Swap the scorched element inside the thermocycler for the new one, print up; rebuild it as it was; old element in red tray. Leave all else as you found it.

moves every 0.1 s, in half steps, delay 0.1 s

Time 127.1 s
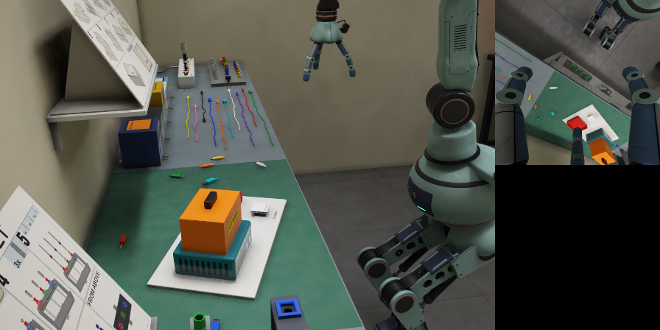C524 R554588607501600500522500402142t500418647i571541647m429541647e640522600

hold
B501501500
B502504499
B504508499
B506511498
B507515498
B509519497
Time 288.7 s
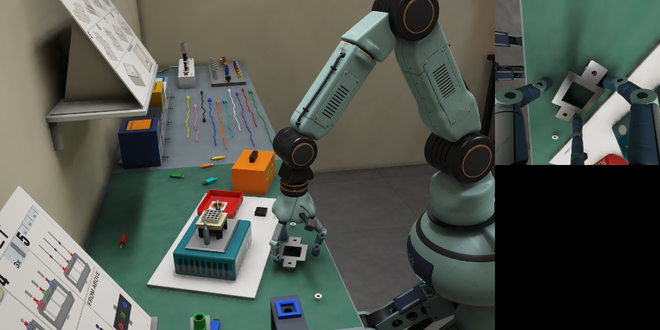C524 R521659482499600501402499519088t500448647i545526647m455526647e578533503

hold
hold
Rt500506500i495497500m505497500
Rt500512500i490494500m510494500
Rm510494500
Rt500512500i490494500m510494500
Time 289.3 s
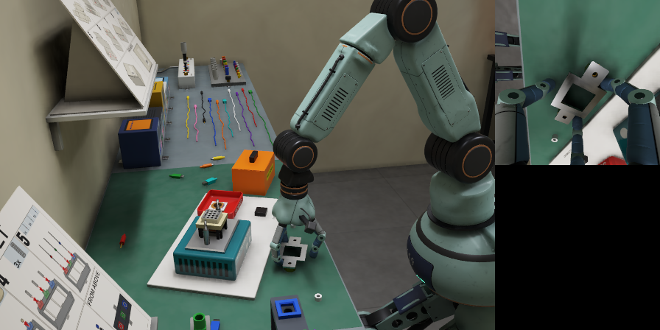C524 R521660482499600501402499520074t500456647i540523647m460523647e577533503

Rt500501499i496498499m503499499
Rt500507498i487494497m513494497
Rt500515495i476488492m523488492
Rt500520493i471485489m529485489
R500498500t500519494m528486490
R500490500i472486490
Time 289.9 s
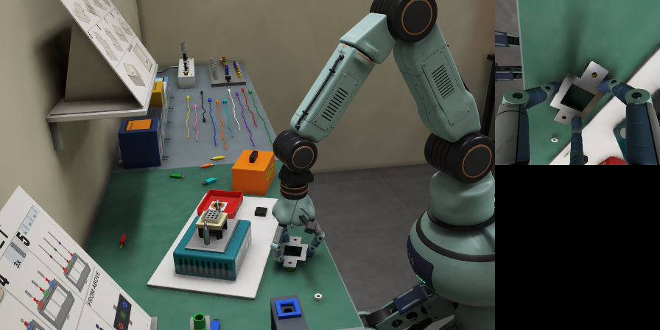C524 R521660482499600501402499520065t500462646i537520646m463520646e577533503

R500480500
R500476500
R502478500m528487490
R500486500
hold
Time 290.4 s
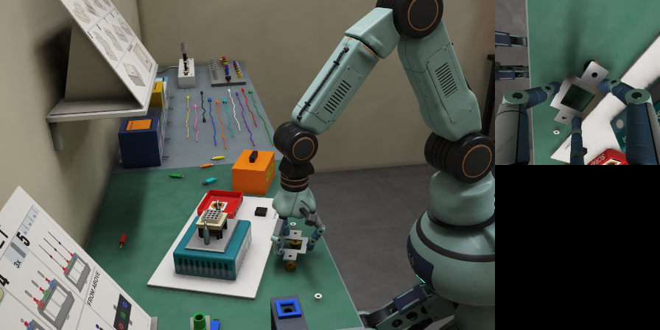C524 R521655482499600501402499520065t500463646i537520646m463520646e580532504

R500500500
hold
R502496500
R500478500
R496458501
R480438500
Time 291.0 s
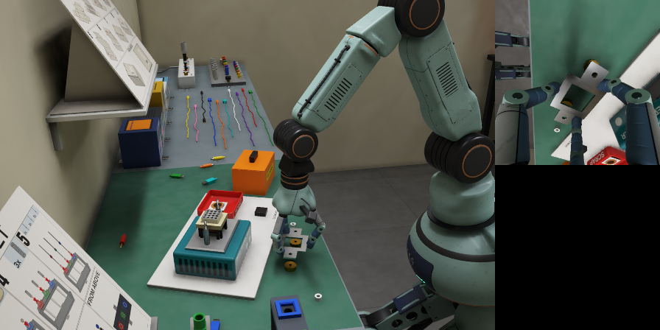C524 R521653482499600501402499520065t500463646i537520646m463520646e581531504

R461428500
R445426498t500517495i471487490m529488491
R435432498
R429438499500502500500
R425442498
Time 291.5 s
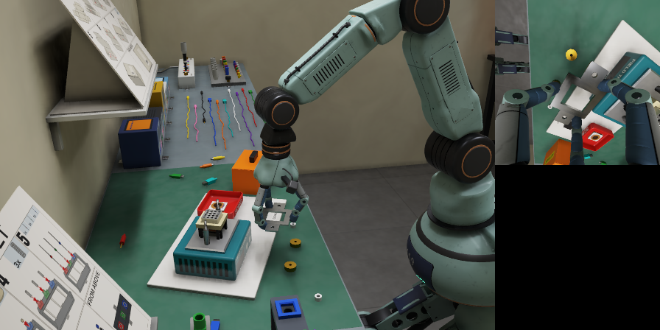C524 R509635481499600501402499520065t500463646i537520646m463520646e583530505

R416456498
R412472499
R410488499
R416500498500502502500
R437508499
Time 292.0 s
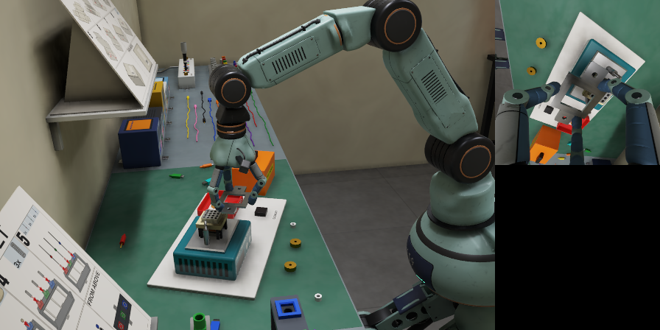C524 R486624481499600501402499520065t500463646i537520646m463520646e568539502

R464508498
R482504498
R492502500
R496502501i471488490m529488490
hold
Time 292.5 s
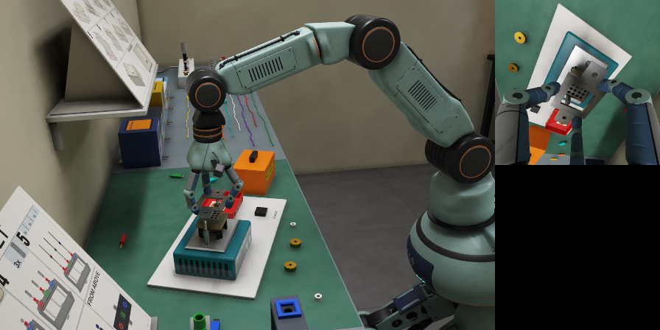C524 R476626480499600500402499521065t500463646i537520646m463520646e559545501

hold
hold
hold
R500506500
R498512500
R498514500i471489490m529489491
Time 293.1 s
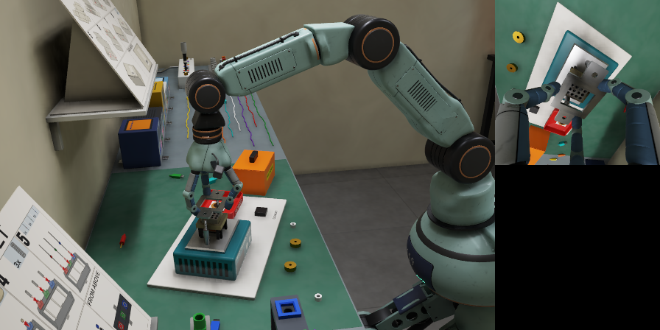C524 R476627480499600500402498521065t500463646i537520646m463520646e559546501

R500514500
R500512500
R500510500
hold
hold
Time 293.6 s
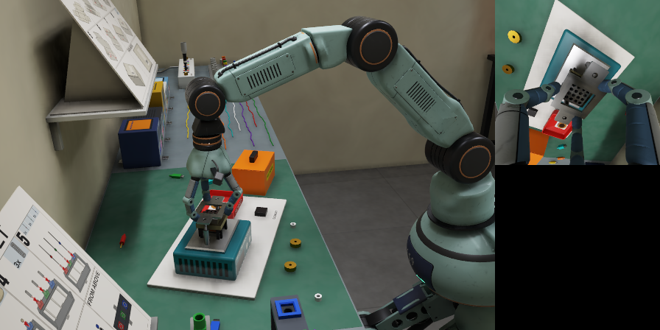C524 R476630480499600500402499521065t500463646i537521646m463520646e558546501

hold
R500512500
R500524500i471488490m530489490
R500524500
R500518500t500512497i478491494m522491494
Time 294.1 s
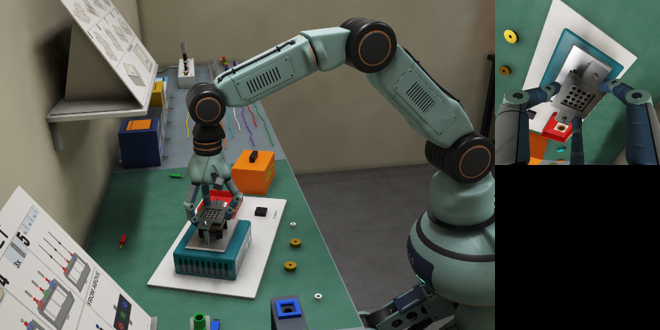C524 R476634480499600500402499521065t500463646i537521646m463520646e558547501

R500510500t500504499i492497499m508497499
Rt500499500i501501500m499500500
Rt500497500i502501500m497501500
R500502500t500495500i504502500m496502500
Rt500488500i507505500m493505500
Rt500489501i507505500m493505500
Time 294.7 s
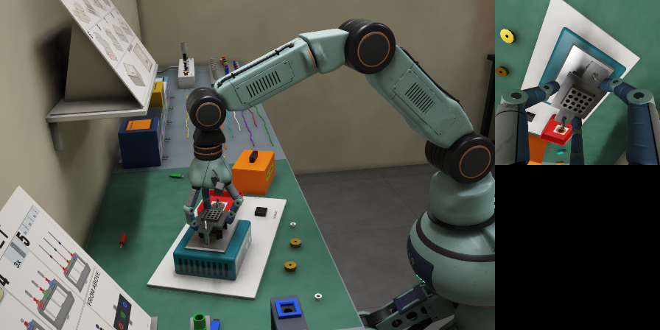C524 R476636480498600500402498521072t500460646i540522646m460522646e557548501

Rt500493501i503502500m498502500
R500496500i499500500
R500476500i498499500
R503454503t500506500i495497500m505498500
R523444515t500512500i490494500m511494500
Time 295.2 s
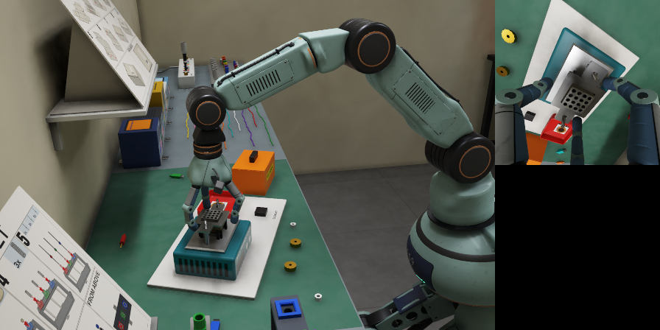C524 R476634480498600500402498521085t500450647i544526647m456525646e558547501

R546446533t500512500i490494500m511494500
R567468547498500498500t500512500i490494500m510494500
R578496554t500512500i490494500m510494500
R582518557t500513500i489494500m510494500
R580534556t500513500i489494500m510494500
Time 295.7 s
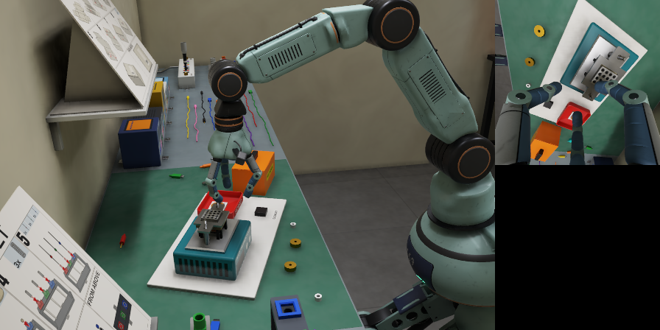C524 R489624490499600499402499521055t500466647i532518647m468518646e572536506

R573548551t500506500i489494500m510494500
R569558548t500506500i495497500m509495500
R567562547i495497500m504498500
R565564547t500503499i497498499m502499499
R565564547t500509496i488493495m510494495
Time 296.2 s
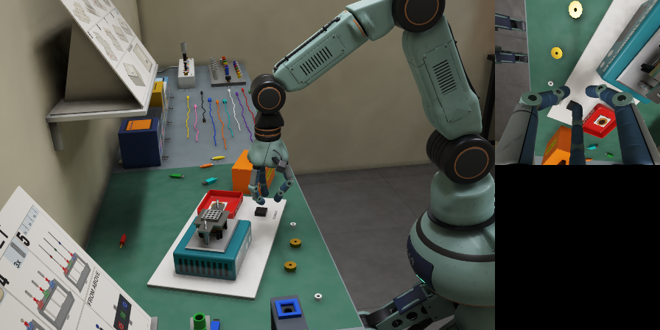C524 R509637504499600499402499521027t500479647i520511647m482510647e584529510

R559558541500500498500t500501500i499499500m501499500
R545548530t500499501m500500501
R525536518
R510520508i502501501
R505510503
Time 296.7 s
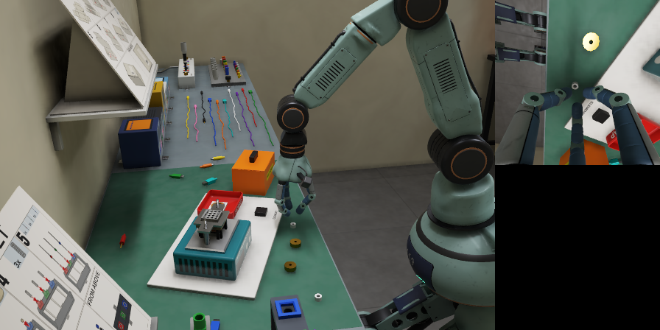C524 R523652514500600499402500521021t500481647i516509646m484509646e586528512

hold
hold
hold
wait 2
R498522502
R498542502
